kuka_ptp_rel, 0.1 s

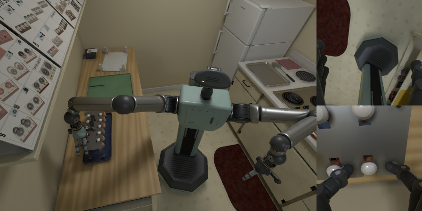R joints 132 26 98 81 68 39 138, 342 -709 171, 3 0 -100, 94 33 3, 48, tips 0 -34 144, 23 93 137, 0 32 146, -23 92 137. L joints 155 67 -140 138 -83 23 -90, 355 340 131, 0 0 -100, 48 -88 -1, 126, tips 0 76 145, 23 -74 147, 0 -74 147, -23 -74 147. Torso joints 674. Base. Camera 803 -170 1106, -67 -10 -74, -17 99 1

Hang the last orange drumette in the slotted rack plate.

R: PTP_REL {A1 0.17, A2 0.00, A3 -0.11, A4 -0.05, A5 0.08, A6 0.14, A7 0.02}
R: GRIP(60.3)
R: SET_ring({ring_x 0.0, ring_y 1.2, ring_z -1.1})
L: PTP_REL {A1 0.05, A2 0.04, A3 0.01, A4 0.06, A5 -0.03, A6 0.01, A7 0.03}
